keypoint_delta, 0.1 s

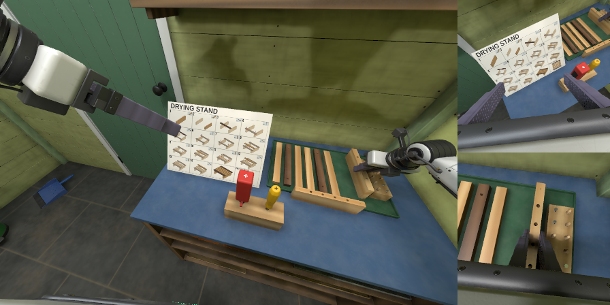R 551 501 401, 14 87 48, 96 0 -28, 19. L -162 173 277, 37 77 52, 82 0 -58, 128. Base. Head 5 45. Camera 1357, 0 71 71, 100 0 0

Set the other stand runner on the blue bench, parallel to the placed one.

R499463496515501495479501506 L500500500 B500500500
